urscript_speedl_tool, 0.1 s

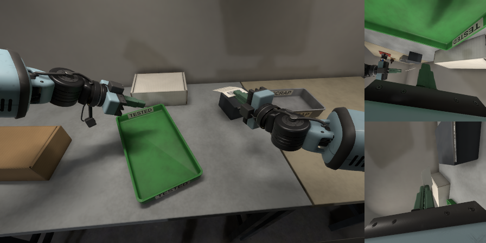R 186 331 444, -32 17 93, 6 99 -16, 0. L -137 347 415, 70 58 41, -50 -1 87, 0. Base. Head -5 46. Camera 499, 0 72 69, 100 0 0

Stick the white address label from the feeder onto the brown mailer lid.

speedl(in_tool([0.000, 0.000, 0.000, 0.00, 0.00, 0.00]), a=5) # right
rq_move(254) # right
speedl(in_tool([0.000, 0.000, 0.000, 0.00, 0.00, 0.00]), a=5) # left
rq_move(255) # left
set_base([-0.041, 0.143, -0.02])
set_head([0.00, 0.00])
